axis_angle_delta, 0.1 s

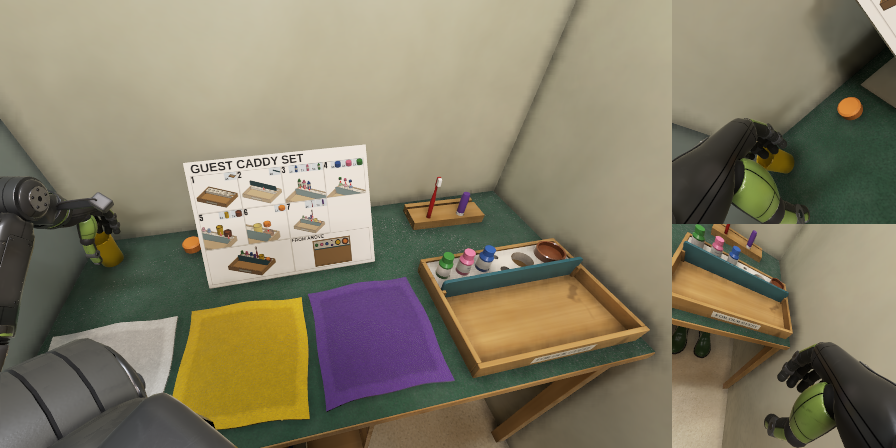R 385 -380 196, 0 -2 -100, 97 24 -1, 42, tips 15 18 124, 21 75 125, 4 75 125, -12 76 122, -28 78 109. L 235 700 147, -6 7 -100, -76 -65 0, 74, tips 15 -2 125, 21 -91 126, 5 -92 125, -12 -92 122, -27 -93 108. Base. Head 30 42. Camera 92 43 611, 64 37 -67, 50 -87 0

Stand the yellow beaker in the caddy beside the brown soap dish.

right rotation: -0.83 0.55 -0.06 0.1; gripper: 4.2; thumb: 0.0 -0.1 0.0; index: 0.0 0.0 0.0; middle: 0.0 0.1 0.0; ring: 0.0 0.0 0.0; little: 0.0 0.1 0.0
left position: 0.6 4.4 -0.4; rotation: 0.72 0.43 0.55 1.8; gripper: 7.4; thumb: 0.0 0.1 0.0; index: 0.0 -0.1 0.0; middle: 0.0 0.0 0.0; ring: 0.0 -0.1 0.0; little: 0.0 0.1 0.1
base: 0.0 0.0 0.0
head: -0.1 0.0
